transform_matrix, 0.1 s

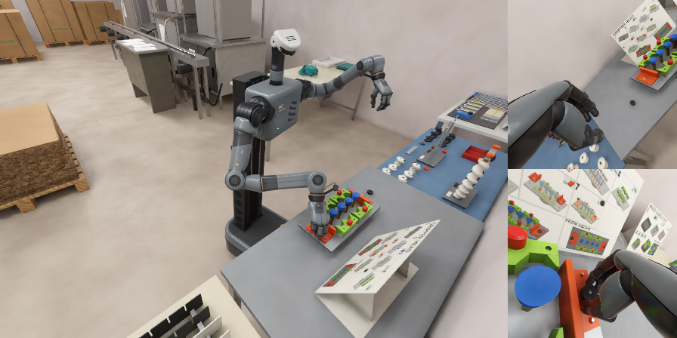R 509 -289 86, 1 0 -100, 65 -76 0, 24, tips 16 24 123, 25 66 125, 6 62 124, -13 40 59. L 448 379 410, 0 0 -100, -91 42 0, 22, tips 17 -27 124, 25 -66 125, 6 -66 124, -13 -40 67. Base. Camera 681 -970 898, -49 63 -61, 78 63 2
right matrix: 0.761 0.649 0.007 0.509 0.649 -0.761 0.003 -0.289 0.008 0.002 -1.000 0.086; gripper: 0.024; thumb: 0.016 0.024 0.123; index: 0.025 0.066 0.125; middle: 0.006 0.062 0.124; ring: -0.013 0.040 0.059
left matrix: -0.421 -0.907 0.005 0.448 -0.907 0.421 -0.001 0.379 -0.001 -0.005 -1.000 0.410; gripper: 0.022; thumb: 0.017 -0.027 0.124; index: 0.025 -0.066 0.125; middle: 0.006 -0.066 0.124; ring: -0.013 -0.040 0.067
base: 0.000 0.000 0.000

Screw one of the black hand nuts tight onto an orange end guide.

right matrix: 0.760 0.650 0.005 0.509 0.650 -0.760 0.005 -0.288 0.007 0.000 -1.000 0.085; gripper: 0.027; thumb: 0.016 0.022 0.123; index: 0.025 0.068 0.125; middle: 0.006 0.064 0.124
left matrix: -0.421 -0.907 0.004 0.448 -0.907 0.421 -0.002 0.380 0.000 -0.005 -1.000 0.410
